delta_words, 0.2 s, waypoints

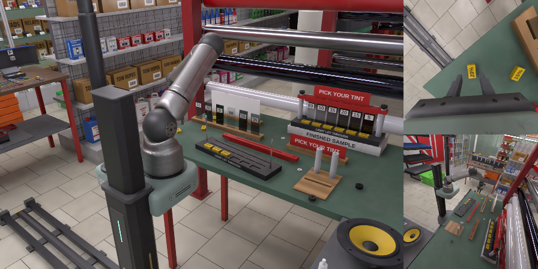R -148 663 1533, 0 100 0, 95 0 30, 40. Base. Camera 715, -2 43 90, 100 4 0

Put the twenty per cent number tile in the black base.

R right 3 down 15 away 2 tipaway 0 B500499500
